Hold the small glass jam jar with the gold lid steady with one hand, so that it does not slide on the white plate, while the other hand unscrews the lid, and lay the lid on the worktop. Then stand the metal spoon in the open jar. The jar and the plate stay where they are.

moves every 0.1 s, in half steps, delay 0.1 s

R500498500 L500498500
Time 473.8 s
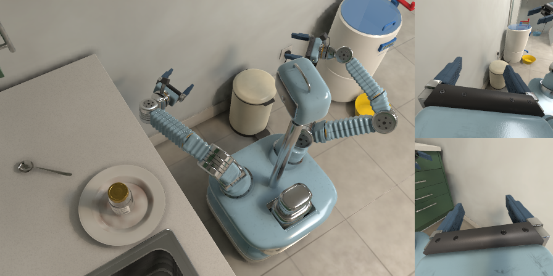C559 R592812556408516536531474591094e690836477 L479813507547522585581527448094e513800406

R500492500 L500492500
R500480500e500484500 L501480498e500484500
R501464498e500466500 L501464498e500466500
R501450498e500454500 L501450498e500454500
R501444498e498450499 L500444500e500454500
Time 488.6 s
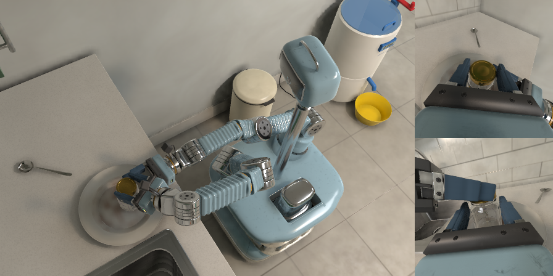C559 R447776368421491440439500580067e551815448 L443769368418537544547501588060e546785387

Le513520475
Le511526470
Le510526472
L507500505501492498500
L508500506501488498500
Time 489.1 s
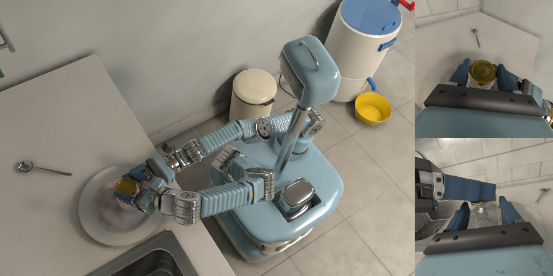C559 R447776368421491440440500580067e551814449 L443769368418537543547501588060e548791380

L508500506502480496500
L508500506502472496500
L509500504502466496500
L509500504502466495500
L509500504502468495500
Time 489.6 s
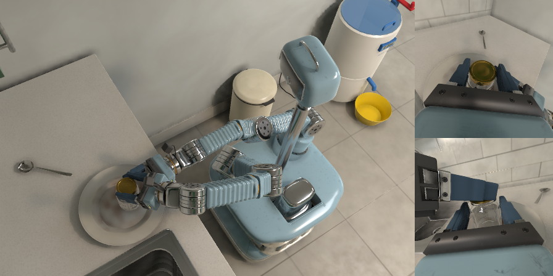C559 R447776368420491441440500580067e552814448 L443769368410536526529502596060e557787389

L509500504502470495500
L509500504502476495500
L511500505502484495500
hold
L510500507
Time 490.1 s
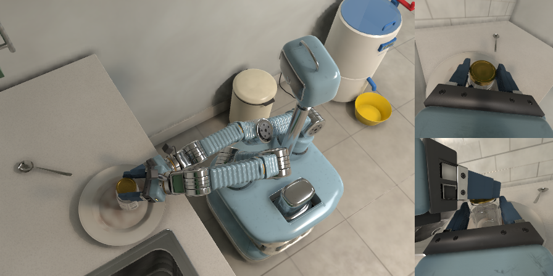C559 R447776368419491442442500581067e552815446 L443769368407536507508501600060e561783398

hold
hold
L505500502502500495514
L502500501502506495510
L499498502502532496500e467524435
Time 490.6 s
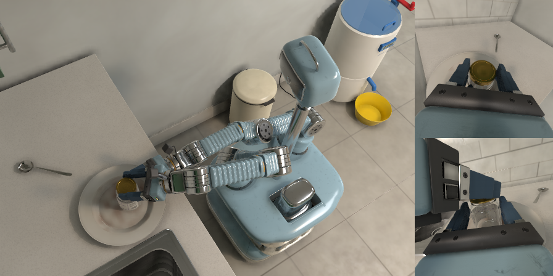C559 R447776368419491442442500581067e552815446 L443769368407537507508501600073e560783398

L498498504501560498500
L500498504500578500500
L500498509500580500500
L502498510500574500500
L503496508500566500500
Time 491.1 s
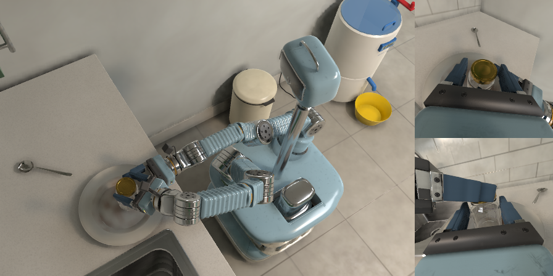C559 R447776368419491442442500582067e552816446 L443769368425537554558500581070e537794374

L503496508500552500476
L501498507500530500500
hold
hold
R504498502 L499498502500488500500
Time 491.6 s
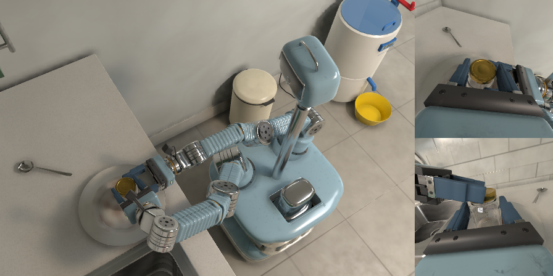C559 R446776368419490443442500582067e552816445 L444769369444537574580500561060e518797371

L497496501500464500500
L497496501498444499500
L498496499498434499500e640466548
Re501500498 L499496497498432499500
L500496496498432499500
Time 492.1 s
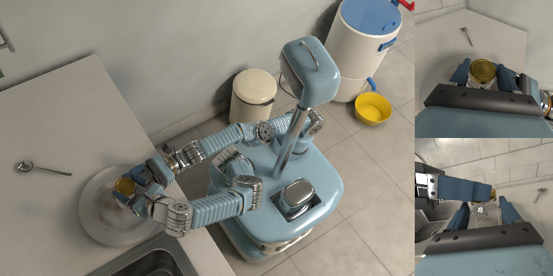C559 R446776368419490442442500581067e552816445 L443769368421537548552499586060e547791380

L499498497498436499500
L501498498498448499500
L501498498498464499515
L500498500498482499510
L502496501498494499500
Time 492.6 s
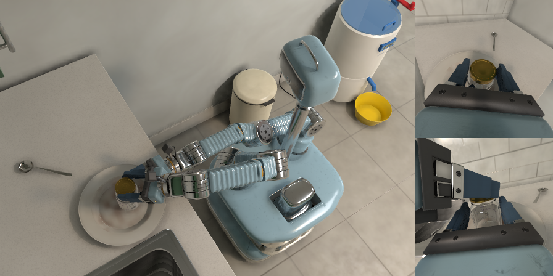C559 R447776368419490442442500581067e552816445 L443769367408537509509499600075e559783398

hold
L501496503498512499500
L502498505500540500500
L501498507500566500500
L504498506499578502500
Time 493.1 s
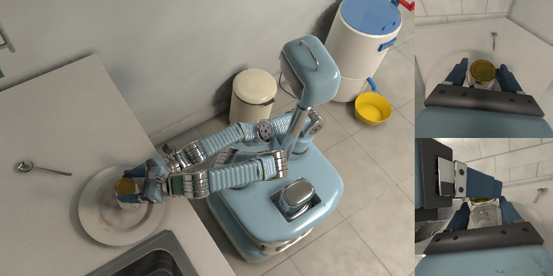C559 R447776368419490442442500582067e552816446 L443769368410538523525500597070e553787387

L503496508499578502500
L503498508500572500500
L503498508500566500476
L503498508500548500500
L503498508
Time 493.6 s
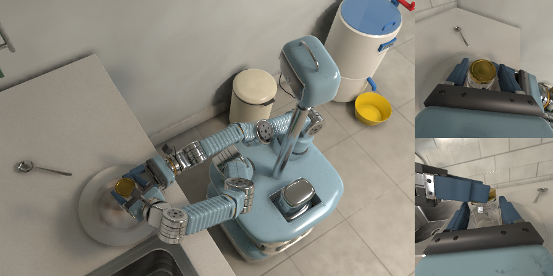C559 R446776368419491443442500582067e553816445 L444769368440537571576500565060e521796372

hold
hold
L503498503500484500500
L501498503500460500500e611482511
Re502504496 L502498501501440498500
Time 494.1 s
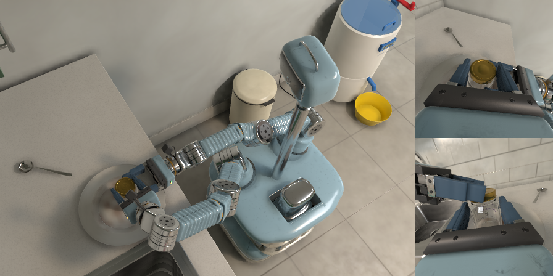C559 R446776368419490442442500581067e552816445 L443769368438537569574500567059e529795373

L500498500499434497500
L500498500499432497500
L501498498500432500500
L501498498500440500500
L501498498500452500500e541470577
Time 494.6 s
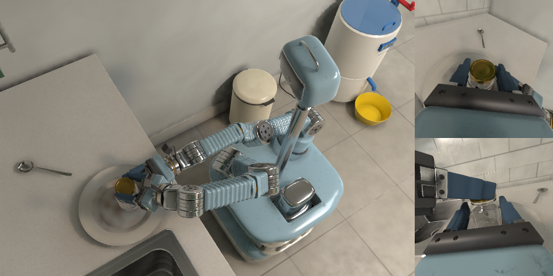C559 R446776368419490442442500582067e552816445 L443769368410537525526500596059e556785392

Re500500500 L500498500500468500500
hold
hold
hold
L500498500500500500514
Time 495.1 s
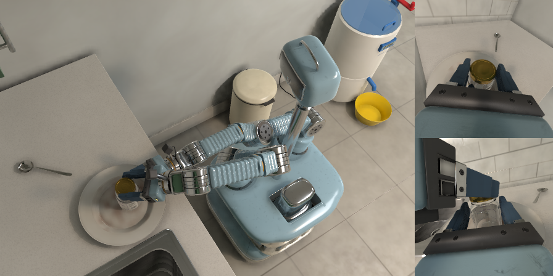C559 R446776368419490442442500582067e552816445 L443769367407537508508500600059e559782399

L499498502500500500511
hold
L503496503
L504496502500506500500
L503496503500534500500
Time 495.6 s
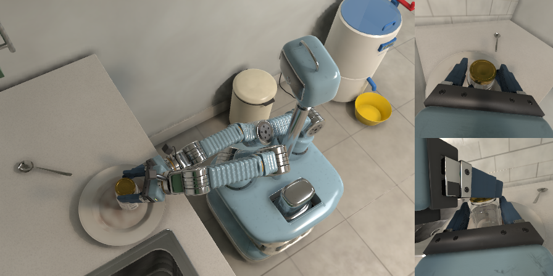C559 R447776368419490442442500582067e552816445 L443769367408537508509500600070e559783398

L502496505500562500500
L502498505500576500500
L503498508500578500500
L502498510500572500500
L503498508500566500500
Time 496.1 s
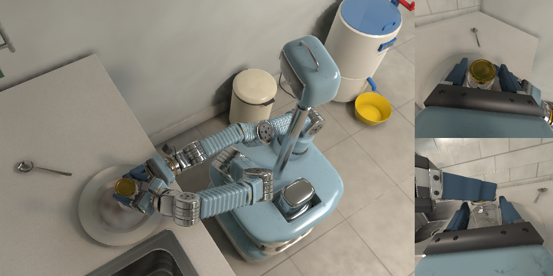C559 R447776368419490442442500582067e552816445 L444769368425537555559499581070e536793375

L503498508498552499476
L502498505498528499500
hold
L506498507500502500500
L502498505500492500500
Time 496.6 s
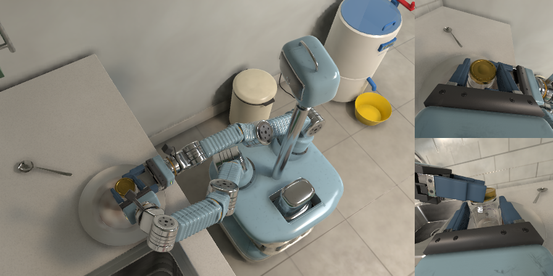C559 R446776368419490443442500582067e552816445 L444769368443537573579500561060e519796372

L501498503500468500500
L502496501501448498500e636474524
L503496499501436498500
L501498498501434498500
L501498498500432500500
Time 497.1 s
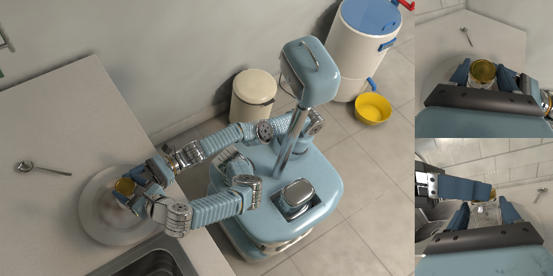C559 R446776368419490442442500581067e552816446 L443769368421537549552500585060e546790381

L501498498500436500500
L501498498498446499500
L501498498501460498515
L502498501501478498510
hold
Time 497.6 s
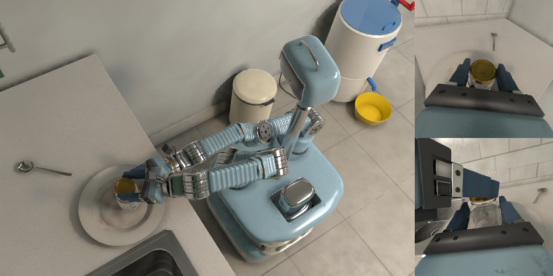C559 R447776368419490442442500581067e552816445 L443769367408537509509500600070e559782400

L502496501
L501496503499510502500
L502496505499538502500e472530429
Re500502500 L504496506500564500500
L502498505500578500500
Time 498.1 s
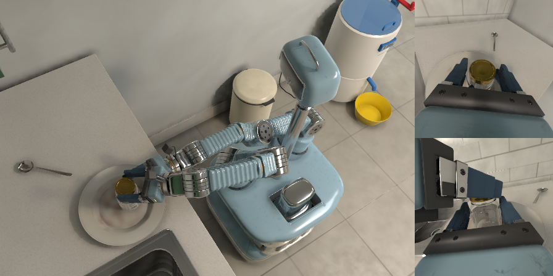C559 R447776368419490442442500581067e553816445 L443768368410537522524500597070e554786389

L503498508500578500500
L503498508500572500500
L503498508500566500500
L503498508500550500476
hold
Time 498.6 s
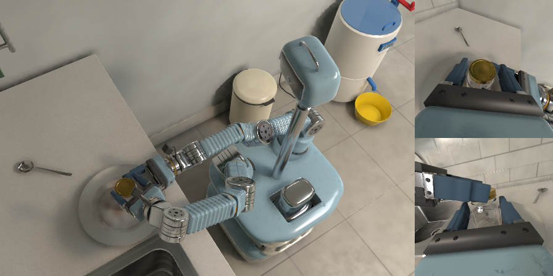C559 R446776368419490442442500582067e552816445 L444769368439537570575500566070e521796372

L504496506498508499500
L506496507
L503498503500488500500
L501498503500466500500
L504496502500446500500
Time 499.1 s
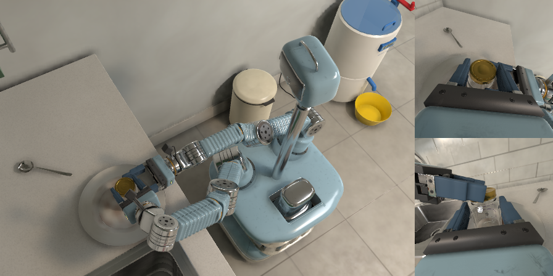C559 R446776368419490442442500581067e552816446 L443769368439537570576500565060e527795373

L502496501499436497500e634464552
Re502502496 L501498498499434497500
L502498496501432498500
L502498496500436500500
L503498499500448500500
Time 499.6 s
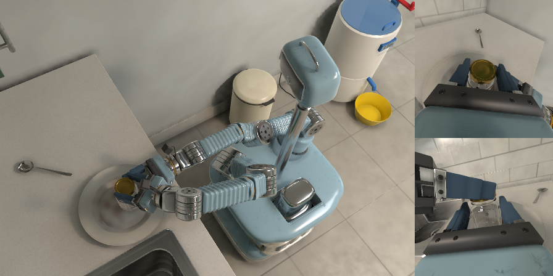C559 R446776368419490442442500581067e552816445 L443768368411537528530500595060e555785391

L503498499500462500500
hold
hold
hold
L501498503498498499514
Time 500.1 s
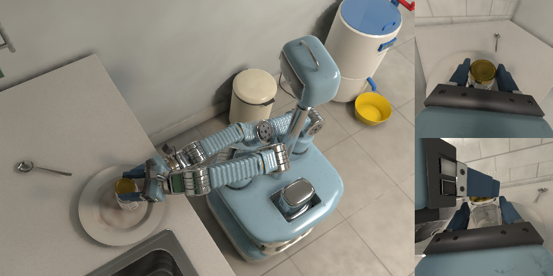C559 R447776368419490442442500581067e552816445 L443768367407537508509500600060e559782400

L501498503498498499510
hold
hold
L503496503500512500500
L502496505500540500500
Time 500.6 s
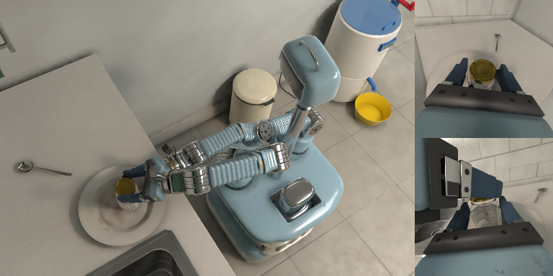C559 R446776368419490442442500582067e552816445 L443769367408537508508500600070e559782399

L502496505500566500500
L502498505500580500500
L503498508500578500500
L503498508500570500500
L503496508500562500500
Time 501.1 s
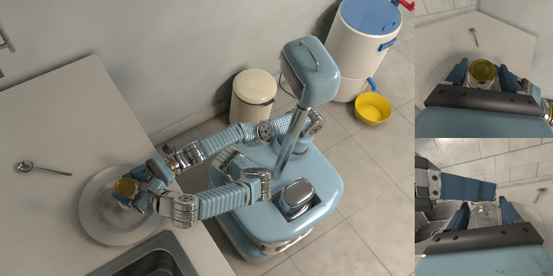C559 R446776368419490442442500582067e552816445 L444769368426537556561500580070e535792376

L504496506500546500476
L501498507500524500500
L504498506
hold
L503498503499490497500
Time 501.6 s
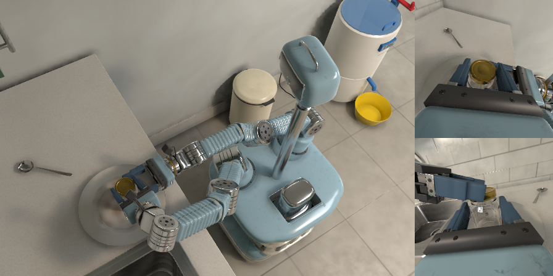C559 R446776368419490443442500582067e552816445 L444768368443537573579501561059e519796373

L501498503501466498500
L502498501501446498500e638468530
L502498501499436497500
L501498498499434497500
L501498498501432498500
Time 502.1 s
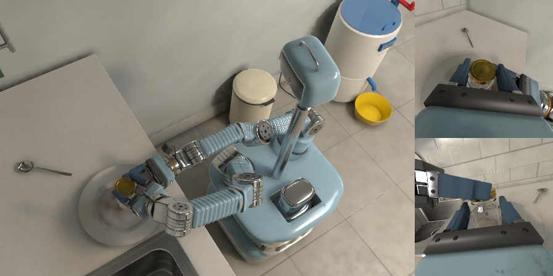C559 R446776368419490442442500581067e552816445 L443768368420537548551500586059e547788383

L501498498500436500500
L503498499498448499500
L503498499499462497514
L502498501501480498511
L502498501
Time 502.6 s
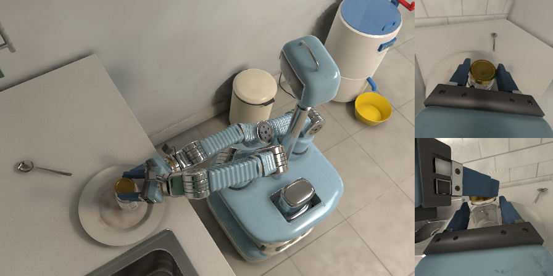C559 R447776368419490442442500581067e552816445 L443768367408537508509500600068e558781401

hold
L501496503500512500500
L502498505500540500500e470530424
Re499500502 L502498505500566500500
L504498506499578502500
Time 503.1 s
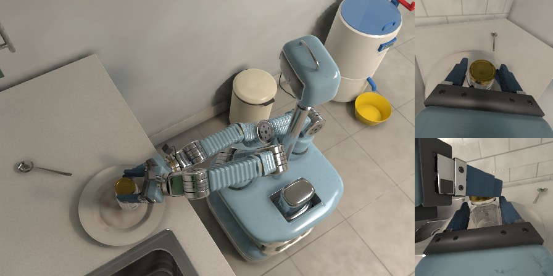C559 R447776368419490442442500581067e553816445 L443768368410538523525499597070e553785389

L503496508499578502500
L503498508500570500500
L501498507500560500500
L503496508498546499476
L503496508498526499500
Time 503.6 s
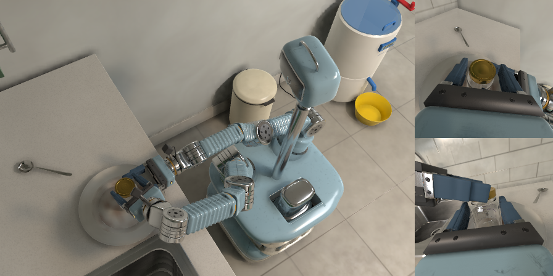C559 R446776368419490442442500582067e552816445 L444768368438537570575500566070e522795373

hold
L506498507
L505498504501490498500
L501498503501468498500e594486504
Re500502500 L501498503500448500500
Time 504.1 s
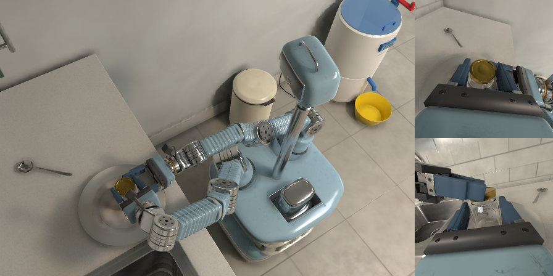C559 R446776368419490442442500581067e552816445 L443768368440537571576500565059e526795373

L502498501500436500500
L502498501500434500500
L501498498499434497500
L501498498501434498500
L501498498500446500500
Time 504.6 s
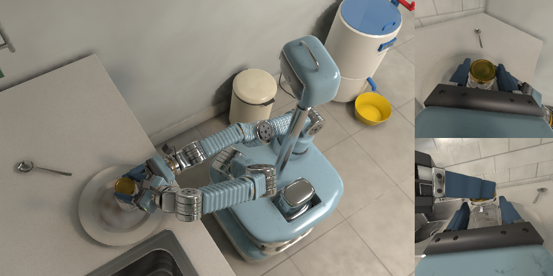C559 R446776368419490443442500582067e552816445 L443768368412538529532500595059e554785391

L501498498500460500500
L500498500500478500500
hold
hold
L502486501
